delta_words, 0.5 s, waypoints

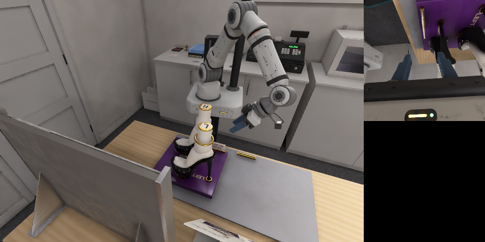R 216 498 636, -57 78 26, -42 0 -91, 50. Base. Camera 702, -1 59 81, 100 2 0

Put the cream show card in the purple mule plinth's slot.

done
